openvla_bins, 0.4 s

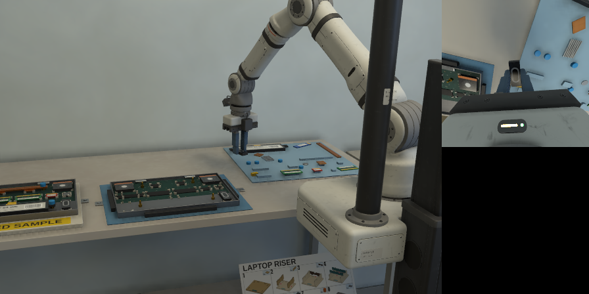R 62 9 1773, -2 95 30, 81 -16 56, 21. Base. Camera 1430, 1 -95 -30

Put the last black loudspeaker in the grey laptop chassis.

76 144 75 128 141 133 34 128 128 128
